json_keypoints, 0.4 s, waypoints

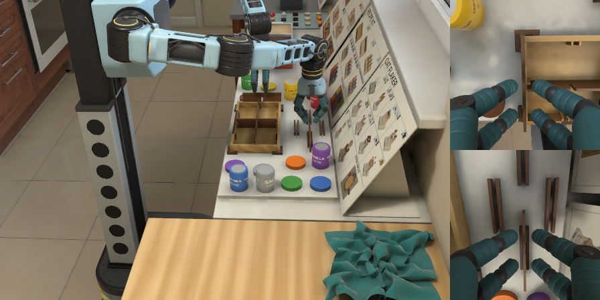R 550 -39 842, 0 0 -100, 100 -1 0, 13, tips 19 -15 131, 19 15 131, -19 15 131, -19 -15 131. L 390 135 855, 0 1 -100, -2 -100 -1, 14, tips 19 15 131, 19 -15 131, -19 -15 131, -19 15 131. Base. Camera 480 -1524 1673, -11 84 -54, 99 10 -5
{"right": {"points": [549.4, -38.9, 962.3, 532.9, -38.9, 842.3, 566.4, -39.1, 842.4], "thumb": [18.6, -14.8, 130.6], "index": [18.6, 14.9, 131.0], "middle": [-18.6, 15.0, 130.9], "ring": [-18.6, -15.2, 130.9]}, "left": {"points": [389.8, 134.5, 975.5, 389.3, 118.1, 855.3, 390.0, 152.5, 855.6], "thumb": [18.6, 15.3, 130.8], "index": [18.6, -15.3, 130.5], "middle": [-18.6, -15.5, 130.9], "ring": [-18.6, 14.7, 130.5]}, "base": [0.0, 0.0, 0.000]}

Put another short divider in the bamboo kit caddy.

{"right": {"points": [550.8, -39.0, 961.5, 532.8, -39.5, 841.7, 566.7, -39.4, 841.4], "thumb": [18.5, -14.7, 130.6], "index": [18.6, 14.3, 131.1], "middle": [-18.6, 14.3, 130.9], "ring": [-18.6, -15.6, 131.0]}, "left": {"points": [392.1, 135.4, 975.5, 391.3, 118.4, 855.4, 392.0, 152.6, 855.5], "thumb": [18.7, 15.3, 130.9], "index": [18.6, -15.0, 130.3], "middle": [-18.6, -15.2, 130.9], "ring": [-18.6, 14.4, 130.6]}, "base": [0.7, -0.3, -0.001]}
